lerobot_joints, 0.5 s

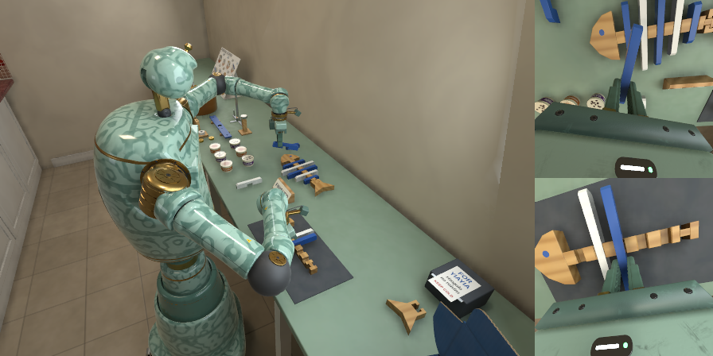R joints 74 47 -95 128 -157 93 43, 384 -156 38, 25 7 -97, 26 -97 0, 13. L joints 102 64 -102 102 -120 100 3, 465 361 140, 0 1 -100, -7 -100 -1, 13. Torso joints 356. Base. Camera 212 -874 829, 13 81 -57, 98 -17 -3
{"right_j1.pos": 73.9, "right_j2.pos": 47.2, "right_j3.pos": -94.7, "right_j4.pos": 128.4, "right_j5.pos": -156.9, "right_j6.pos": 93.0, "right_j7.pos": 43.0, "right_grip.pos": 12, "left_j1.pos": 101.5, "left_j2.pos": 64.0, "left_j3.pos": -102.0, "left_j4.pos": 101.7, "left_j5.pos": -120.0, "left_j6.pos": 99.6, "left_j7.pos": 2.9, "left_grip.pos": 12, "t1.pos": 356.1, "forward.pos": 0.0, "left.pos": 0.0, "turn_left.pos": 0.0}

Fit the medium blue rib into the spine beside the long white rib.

{"right_j1.pos": 72.1, "right_j2.pos": 46.9, "right_j3.pos": -95.3, "right_j4.pos": 127.1, "right_j5.pos": -158.3, "right_j6.pos": 91.4, "right_j7.pos": 43.4, "right_grip.pos": 0, "left_j1.pos": 101.5, "left_j2.pos": 64.0, "left_j3.pos": -102.0, "left_j4.pos": 101.7, "left_j5.pos": -120.0, "left_j6.pos": 99.6, "left_j7.pos": 2.9, "left_grip.pos": 0, "t1.pos": 356.1, "forward.pos": 0.0, "left.pos": 0.1, "turn_left.pos": 0.0}
